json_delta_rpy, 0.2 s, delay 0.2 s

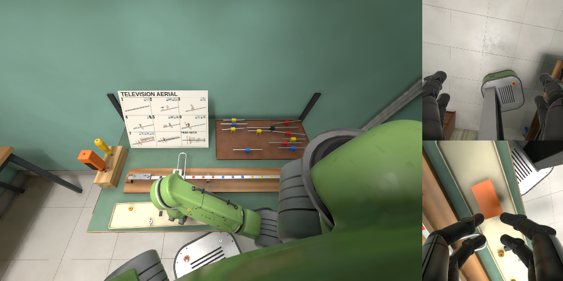R 274 5 87, 5 -2 -100, -74 67 -5, 21, tips 18 -19 146, 18 19 146, -18 19 146, -18 -18 146. L 19 541 135, 0 0 -100, 96 -28 0, 126, tips 18 74 147, 18 -74 147, -18 -74 147, -18 74 147. Base. Head -25 55. Camera 95 -30 760, 52 -24 -82, -42 -91 0

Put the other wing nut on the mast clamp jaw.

{"right": {"position": {"x": 12.0, "y": 31.2, "z": -3.3}, "rotation": {"roll": 1.1, "pitch": -2.2, "yaw": -14.8}, "grip": 0.00, "thumb": {"thumb_x": 0.0, "thumb_y": 3.0, "thumb_z": -1.2}, "index": {"index_x": 0.0, "index_y": -6.0, "index_z": -2.7}, "middle": {"middle_x": 0.0, "middle_y": -6.4, "middle_z": -2.7}, "ring": {"ring_x": 0.0, "ring_y": 6.1, "ring_z": -2.7}}}
